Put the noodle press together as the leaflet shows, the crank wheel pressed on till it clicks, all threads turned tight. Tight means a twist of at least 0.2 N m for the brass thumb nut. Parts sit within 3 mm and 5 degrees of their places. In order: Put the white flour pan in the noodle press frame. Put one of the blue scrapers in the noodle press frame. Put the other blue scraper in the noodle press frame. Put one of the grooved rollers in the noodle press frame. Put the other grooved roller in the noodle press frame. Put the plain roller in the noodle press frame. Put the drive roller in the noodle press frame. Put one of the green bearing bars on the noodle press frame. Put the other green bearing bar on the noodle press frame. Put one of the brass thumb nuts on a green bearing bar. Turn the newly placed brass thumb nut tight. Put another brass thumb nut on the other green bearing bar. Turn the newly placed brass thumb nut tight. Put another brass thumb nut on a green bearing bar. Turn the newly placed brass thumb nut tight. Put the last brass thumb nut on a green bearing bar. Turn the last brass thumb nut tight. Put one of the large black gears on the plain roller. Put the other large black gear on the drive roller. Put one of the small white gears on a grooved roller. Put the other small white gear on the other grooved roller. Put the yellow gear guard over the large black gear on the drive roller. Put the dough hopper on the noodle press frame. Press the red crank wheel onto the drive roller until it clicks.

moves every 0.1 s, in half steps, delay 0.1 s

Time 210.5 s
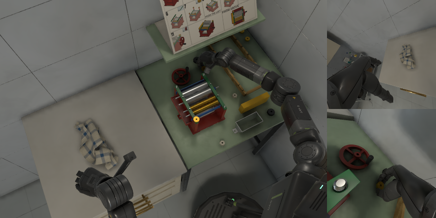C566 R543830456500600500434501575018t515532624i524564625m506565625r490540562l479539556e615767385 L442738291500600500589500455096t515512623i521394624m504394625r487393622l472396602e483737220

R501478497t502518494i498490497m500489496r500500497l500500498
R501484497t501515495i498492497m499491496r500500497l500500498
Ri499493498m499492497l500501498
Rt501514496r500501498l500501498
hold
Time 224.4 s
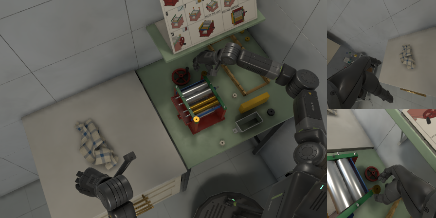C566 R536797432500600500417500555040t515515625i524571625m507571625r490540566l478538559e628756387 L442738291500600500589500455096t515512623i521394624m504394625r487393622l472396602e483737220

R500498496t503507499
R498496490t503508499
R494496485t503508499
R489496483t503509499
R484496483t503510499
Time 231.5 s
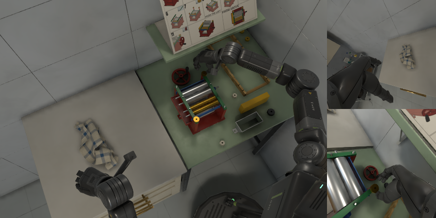C566 R537797433500600501417500555033t511522625i524571625m507571625r490540566l478538559e629756387 L442738291500600500589500455096t515512623i521394624m504394625r487393622l472396602e483737220

R480498478t505501500
R475498487t504503500
R476496495t501504500
R477496503t500505499
R480496510t498503500
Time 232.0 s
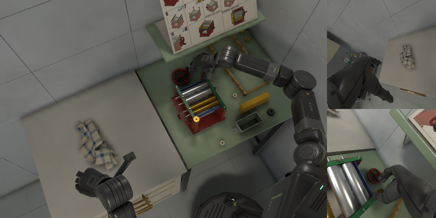C566 R531797428500600500417500555036t518520625i524571625m507571625r490540566l478538559e624758387 L442738291500600500589500455096t515512623i521394624m504394625r487393622l472396602e483737220

R485498515t497503499
R491496519t496502500
R498498522t495502500
R508496525
R516498522t495500500
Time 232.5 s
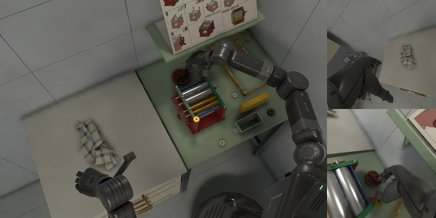C566 R528797433500600500417500556031t517525624i524571625m507571625r490540566l478538559e619759388 L442738290500600500589500455096t515512623i521394624m504394625r487393622l472396602e483737220

R521496515t496498500
R525498507t497497500
R526496500t499497500
R524498490t500496500
R524496484t502498500
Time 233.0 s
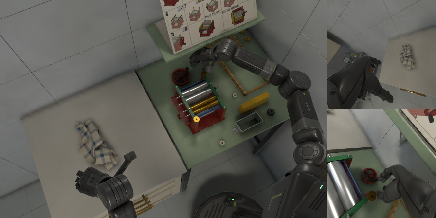C566 R533797437500600500417500556032t512524624i524571625m507571625r490540566l478538559e622758388 L442738291500600500589500455096t515512623i521394624m504394625r487393622l472396602e483737220

R523496477
R521496472t504497501
R514496466
R509498464t503501500i500499500m499498500
R503498475t501506499i500497500m499497499
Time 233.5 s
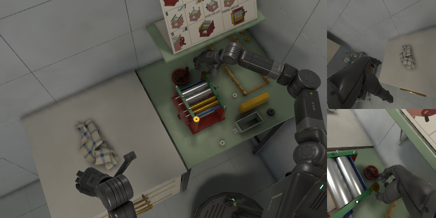C566 R538797432500600500417500555034t515522625i524571625m507571625r490540566l478538559e630756387 L442738291500600500589500455096t515512623i521394624m504394625r487393622l472396602e483737220

R502500488t501514497i499494499m500494498r500500497l501501498
Rt500503500i500499500m500498500r499500500l500501500
Rt499496501i500502500m500502501r500500501
hold
hold
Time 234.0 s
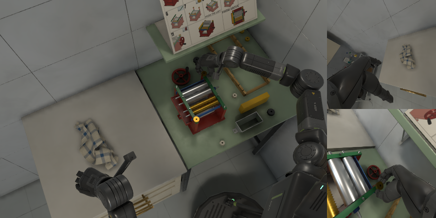C566 R539798429500600500417500555026t516527624i523568625m506567625r490540566l478539559e632755387 L442738291500600500589500455096t515512623i521394624m504394625r487393622l472396602e483737220

hold
R500496494
R500498494t500504500i500498500m500497500
R500498494t500506500i500496500m500495500
Ri500496500m500495500
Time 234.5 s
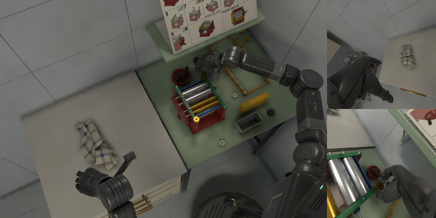C566 R538798428500600500417500555027t515526624i524568625m506568625r490540566l478539559e632755387 L442738291500600500589500455096t515512623i521394624m504394625r487393622l472396602e483737220

Rt500505500i500496500m500495500
Rt500499500i500496500m500499500
Ri500496500
Ri500495500m500500499
Rt501515496i499495498m500492497r500500499l501500499
Rt503528491i498489496m500486495r500500497l501500497
Rt503527490
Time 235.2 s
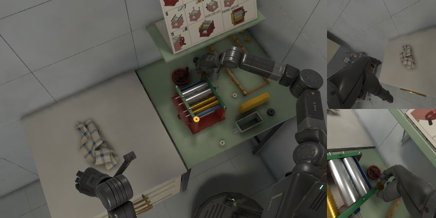C566 R538798428500600500417500555018t515529624i524562625m506564625r490540566l479539559e632755387 L442738291500600500589500455096t515512623i521394624m504394625r487393622l472396602e483737220

R501496497501504502500t502526491i498489496m499487495r500500497l501500497
R501496497499526503500t501525491m499486494r500500497
R501496497498548501500r500500497l500500498
R499498498500560500500r500500497l500500498e477508503
R500496500502564499500t505528489i498488496m499484493r500500497l500500498
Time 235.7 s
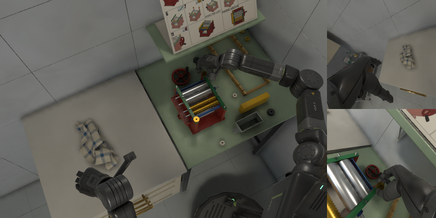C566 R538798428499600499426500568017t513531624i523561625m507564626r490540561l479540555e631756387 L442738291500600500589500455096t515512623i521394624m504394625r487393622l472396602e483737220

R502496499502562499500t508532486i498487495m499482491l500501498
R502496499500560500500t509535484i498486494m498480490r500501498l500501498
R502496499500556500500
R504496498500552500500t510534484i498487495m498479490r499501498l500501499
R504496498499548498500t511534484l500501499
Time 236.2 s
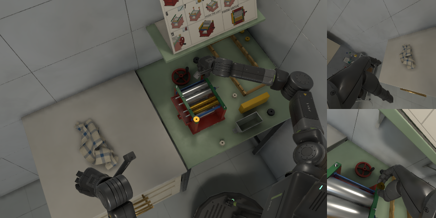C566 R537798428499600500473500596016t510532624i524559624m506565625r491541558l479541552e621760387 L442738291500600500589500455096t515512623i521394624m504394625r487393622l472396602e483737220

R504496498499544498500
R504496498500540500500t512534484r500502499
R504496498500532500500
R504496498500520500500
hold
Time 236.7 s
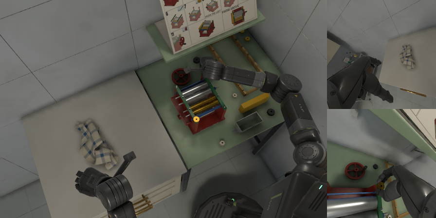C566 R538798428500600500505500600016t514532624i525560625m508565625r490543556l478542551e613763387 L442738291500600500589500455096t515512623i521394624m504394625r487393622l472396602e483737220

hold
hold
Rt504518494i498493498m498489496
Rt499500500i500499500m500499500
Rt500499500i500501500m500501500
Rt500499500i500502500m501502500
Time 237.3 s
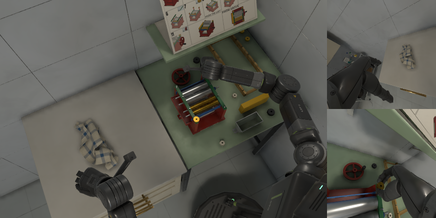C566 R538798429499600500506500600018t515530624i525561625m507565626r490543556l478542551e613763387 L442738291500600500589500455096t515512623i521394624m504394625r487393622l472396602e483737220

Rt501499500i500502500m500502500
Rt501498500i500503500m500502500
Rt500494500i500506500m500505500r500499504l500500502
Rt500495500i499506500m499503500l500499503
Rt500497500r500498507l501498506
hold
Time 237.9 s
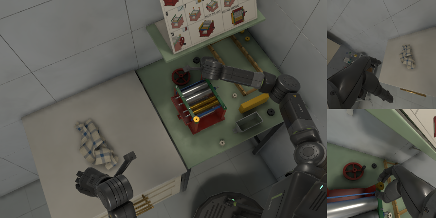C566 R538798429500600500506500600031t515524625i525568625m507570626r490542559l478541553e613763386 L442738291500600500589500455096t515512623i521394624m504394625r487393622l472396602e483737220

Rr500501503l500500503
Rr500500502l500500502
Rt500501500r500500502l500500502
Rr500499502
hold
R503496497500498500500l500499501
R503496497500482500500
